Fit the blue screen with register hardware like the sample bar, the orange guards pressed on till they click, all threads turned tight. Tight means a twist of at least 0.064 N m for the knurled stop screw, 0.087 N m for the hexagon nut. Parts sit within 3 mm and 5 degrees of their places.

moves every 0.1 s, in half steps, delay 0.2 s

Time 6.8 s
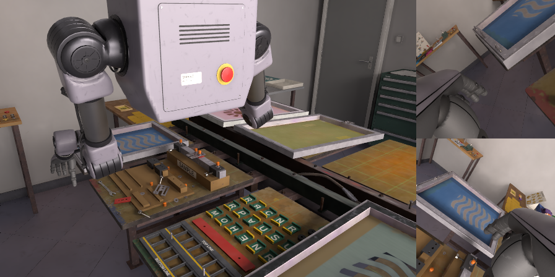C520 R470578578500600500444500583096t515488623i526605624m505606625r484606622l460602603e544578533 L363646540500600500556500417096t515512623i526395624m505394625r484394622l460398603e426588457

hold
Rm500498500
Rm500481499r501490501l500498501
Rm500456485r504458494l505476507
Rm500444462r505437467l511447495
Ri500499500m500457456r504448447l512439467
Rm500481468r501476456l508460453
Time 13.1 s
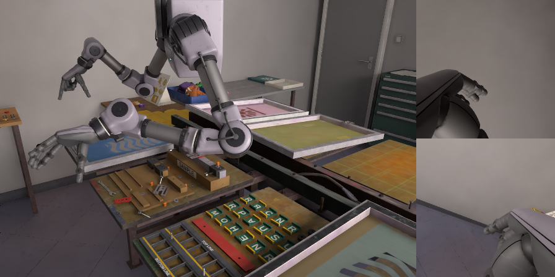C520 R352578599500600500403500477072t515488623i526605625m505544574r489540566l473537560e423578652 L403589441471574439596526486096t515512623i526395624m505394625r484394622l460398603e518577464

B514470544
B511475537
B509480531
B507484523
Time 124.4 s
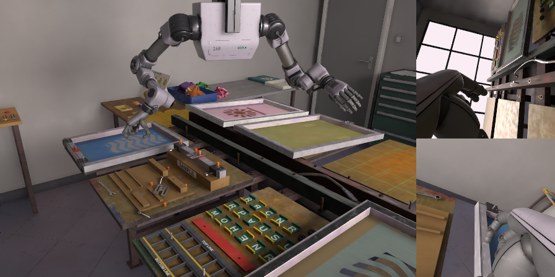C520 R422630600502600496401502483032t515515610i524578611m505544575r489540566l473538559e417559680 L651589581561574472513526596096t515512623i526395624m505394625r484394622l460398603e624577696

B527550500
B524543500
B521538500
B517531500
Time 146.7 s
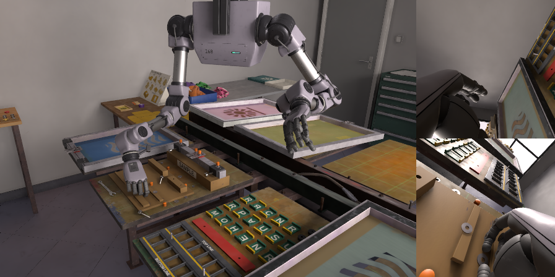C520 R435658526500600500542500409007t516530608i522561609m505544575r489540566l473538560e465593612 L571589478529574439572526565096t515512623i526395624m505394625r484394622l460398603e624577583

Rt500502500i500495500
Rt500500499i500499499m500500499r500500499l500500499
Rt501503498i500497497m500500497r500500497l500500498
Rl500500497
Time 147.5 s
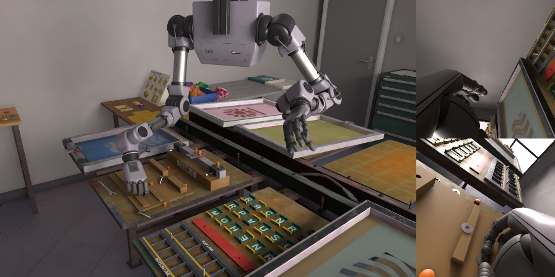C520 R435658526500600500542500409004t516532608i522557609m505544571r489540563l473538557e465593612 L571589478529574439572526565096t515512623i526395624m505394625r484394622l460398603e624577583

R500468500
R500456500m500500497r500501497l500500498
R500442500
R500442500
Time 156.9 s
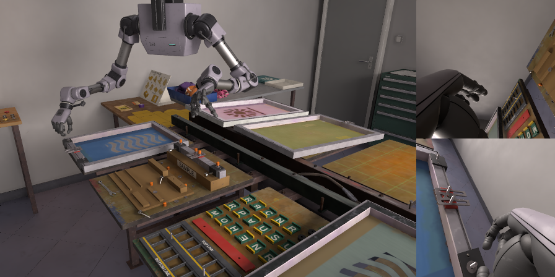C520 R314643652502600502475502403013t516527609i523565609m505544574r489540566l473538559e363586742 L497589565529574439572526564096t515512623i526395624m505394625r484394622l460398603e551577671

hold
B500501500
B501506503
B502515508
R502500498 B503526515
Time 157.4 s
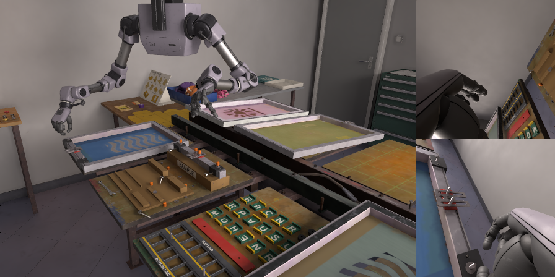C520 R314642652502600502475502403013t516527609i523565609m505544574r489540566l473538559e362586742 L497589565529574439572526565096t515512623i526395624m505394625r484394622l460398603e551577671

B503537521
B504546526
B505554530
B505562535
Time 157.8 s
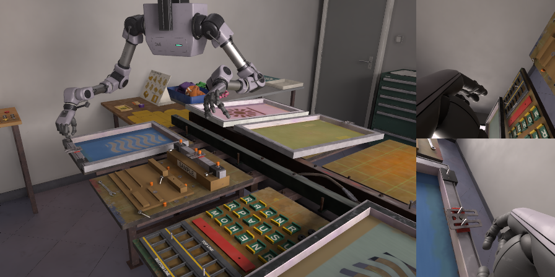C520 R326642640502600502480502402013t515527609i523565609m505544574r489540566l473538559e369586734 L513589561532574440569526568096t515512623i526395624m505394625r484394622l460398603e560577669

B505567538
B505571540
B506570539
B506569539
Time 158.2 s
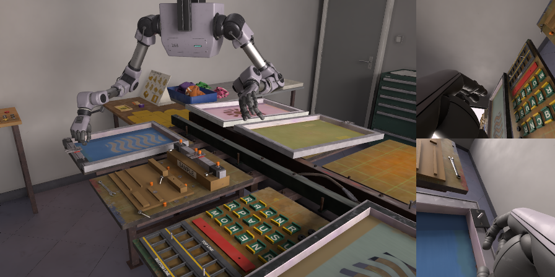C520 R357642614502600502490502401013t515527609i523565609m505544574r489540566l473538559e388586714 L551589555537574444562526574096t515512623i526395624m505394625r484394622l460398603e585577668

B505567538
B505564536
B505559533
B505552529
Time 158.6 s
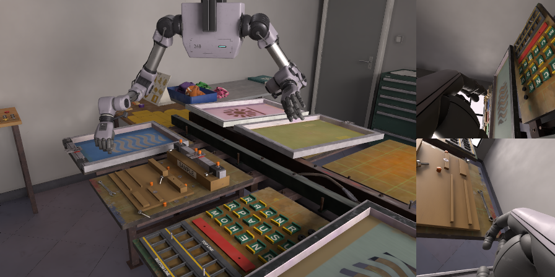C520 R392642590501600502501502400013t515527609i523565609m505544574r489540566l473538559e413586692 L591589553543574448553526581096t515512623i526395624m505394625r484394622l460398603e613577669

B503542524
B503533519
B502522512
B501510506
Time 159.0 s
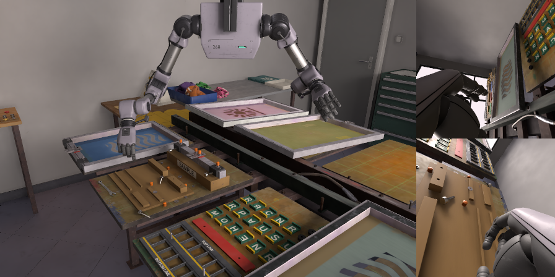C520 R420642576501600502509502400013t515527609i523565609m505544574r489540566l473538559e433586678 L621589555547574452546526585096t515512623i526395624m505394625r484394622l460398603e635577672

hold
hold
hold
hold
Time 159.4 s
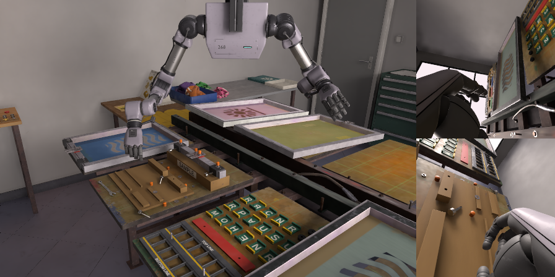C520 R425642573501600502510502401013t515527609i523565609m505544574r489540566l473538559e439586674 L627589555548574453545526586096t515512623i526395624m505394625r484394622l460398603e641577673

hold
R518502496498492502500
R541504492498482504500
R568506486495472506500
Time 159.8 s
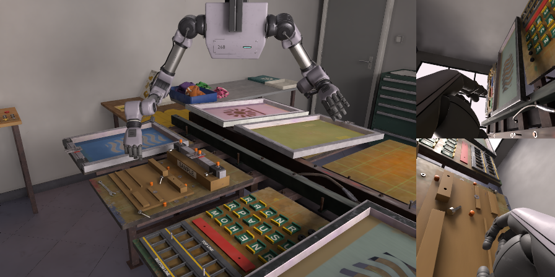C520 R425642573501600502511502401013t515527609i523565609m505544574r489540566l473538559e438586675 L627589555548574453545526586096t515512623i526395624m505394625r484394622l460398603e640577673

R582506483493464507500
R594508482491458509500
R600510481491456509500
R604510479491454509500
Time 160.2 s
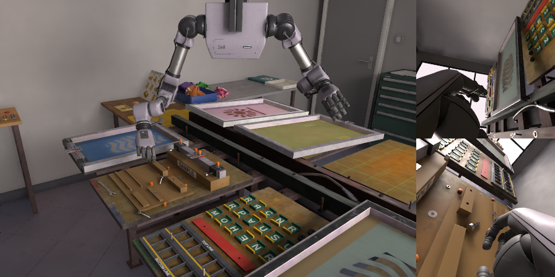C520 R439643570496600498532499405013t515527609i523565609m505544574r489540566l473538559e448590672 L627589555548574453545526586096t515512623i526395624m505394625r484394622l460398603e640577673

R600510479493456509500
R590508482493460509500
R578510485495464508500
R551520491495476506500
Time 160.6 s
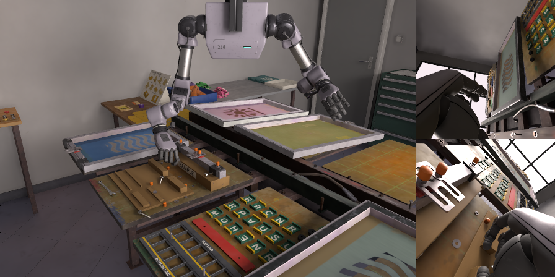C520 R460645565491599490560497420013t515527609i523565609m505544574r489540566l473538559e465595667 L627589555548574453545526586096t515512623i526395624m505394625r484394622l460398603e640577673

R523526494498490502500
R504522500500498500500
hold
hold
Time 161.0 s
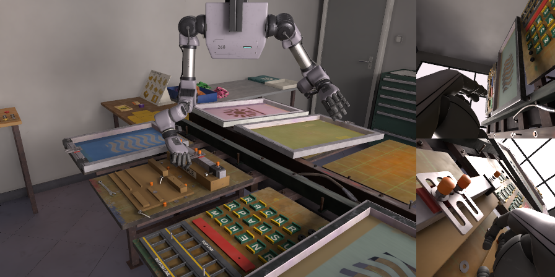C520 R469650564489598486571498429013t515527609i523565609m505544574r489540566l473538559e474596663 L627589555548574453545526586096t515512623i526395624m505394625r484394622l460398603e640577673

hold
hold
hold
R498500502
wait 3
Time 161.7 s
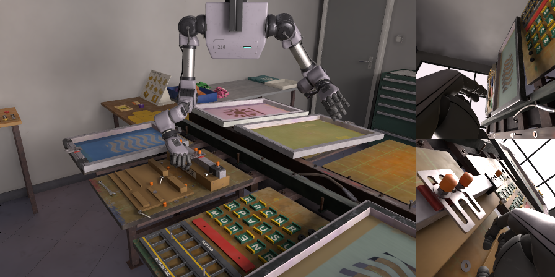C520 R468650564490599486571498429013t515527609i523565609m505544574r489540566l473538559e474596663 L627589555548574453545526586096t515512623i526395624m505394625r484394622l460398603e641577673

R500506500502508498500
R500514500507518495500
R500522498507522493500
R500528498507520495500
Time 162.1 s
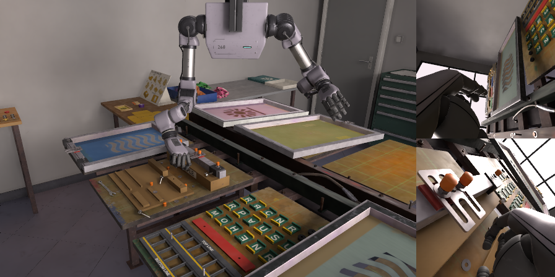C520 R468650564490599487569498428013t515527609i523565609m505544574r489540566l473538559e474596663 L627589555548574453545526586096t515512623i526395624m505394625r484394622l460398603e641577673

R500532500504514496500
R502532500
R500528500
R500522500
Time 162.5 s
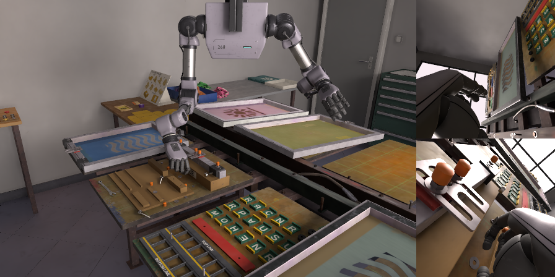C520 R468656564493599493559499419013t515527609i523565609m505544574r489540566l473538559e476596662 L627589555548574453545526586096t515512623i526395624m505394625r484394622l460398603e641577673

R500512500
hold
hold
Rt500503500i500497500
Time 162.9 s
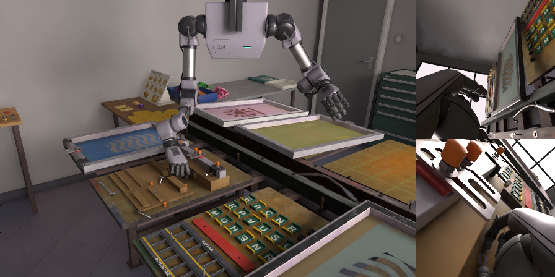C520 R468660564493599493559498419013t516527608i523565609m505544574r489540566l473538559e476596661 L627589555548574453545526586096t515512623i526395624m505394625r484394622l460398603e641577673

Rt500505500i500496500
Ri500496500
Ri500496501
Ri500496501
Rt500502501i500496501
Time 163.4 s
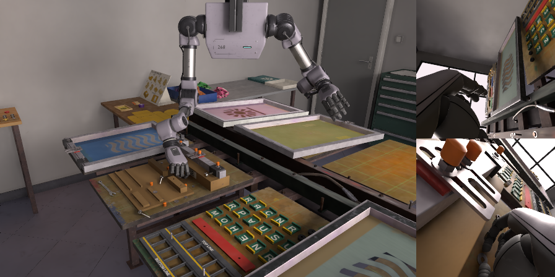C520 R468660564493599493559498419007t515531608i522561609m505544574r489540566l473538559e476596661 L627589555548574453545526586096t515512623i526395624m505394625r484394622l460398603e641577673

Rt500502500i500495500
Rt500503500i500495500
Rt500501499i500498499
Rt501503498i500497497m500500497r500500497l500500498
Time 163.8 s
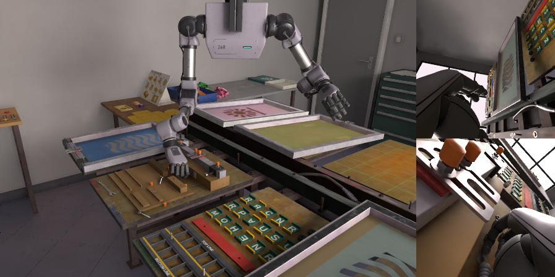C520 R468660564493599493559498419004t516532608i522558610m505544574r489540566l473538559e476596661 L627589555548574453545526586096t515512623i526395624m505394625r484394622l460398603e641577673

R498500504t501504498
R498492502t501505498i500495498m500500497r500500497l500500497
R500484500m500500497r500500497
R500478500
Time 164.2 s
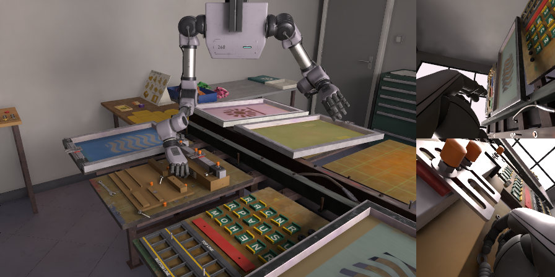C520 R468660564493599493559499419004t515532608i522558609m505544571r489540563l473538557e476596661 L627589555548574453545526586096t515512623i526395624m505394625r484394622l460398603e641577673

R500474500m500500497r500500497l500500498
R500470500
R500474500m500500497r500501497l500500498
hold
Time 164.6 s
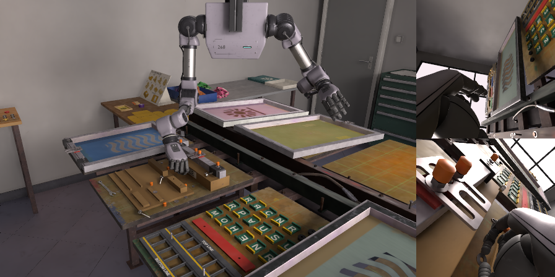C520 R468655564493599493559498419004t515532608i522557610m505544568r489540560l473538555e476596662 L627589555548574453545526586096t515512623i526395624m505394625r484394622l460398603e641577673

Rm500500497l500501498
R500500500
hold
R500488500r500501499l500501499
R500468500
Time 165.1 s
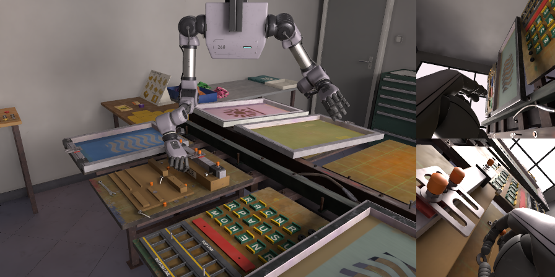C520 R468653564493599493559499419004t515532608i522557610m505544565r488541558l473538553e476596663 L627589555548574453545526586096t515512623i526395624m505394625r484394622l460398603e641577673

R498442500
R494422501
R473420512500506500500
R444438525500518500500
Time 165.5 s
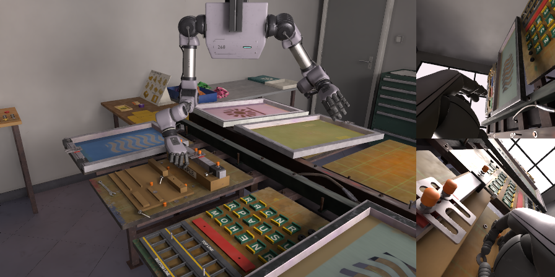C520 R468646564493599493559498419004t515532608i522557610m505544564r488542557l472539552e476596663 L627589555548574453545526586096t515512623i526395624m505394625r484394622l460398603e641577673

R416464539500528500500
R401484545500534500500
R397498547500536500500
R397502547498536500500
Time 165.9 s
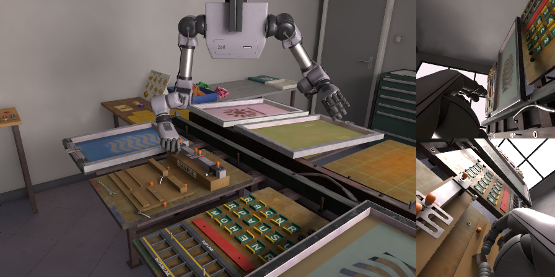C520 R458633568492599493549498413004t515532608i522557610m505544564r488542557l472539552e466595669 L627589555548574453545526586096t515512623i526395624m505394625r484394622l460398603e641577673

R397500547498534500500
R395500549500534500500
R398500545500534500500
R398502545498534500500
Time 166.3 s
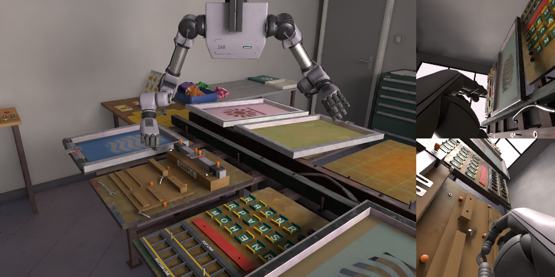C520 R437633578490599495526498403004t515532608i522557610m505544564r488542557l472539552e444587684 L627589555548574453545526585096t515512623i526395624m505394625r484394622l460398603e641577673

R395502547498536500500
R395502549500536500500
R399500545500534502500
R397500547500536502500
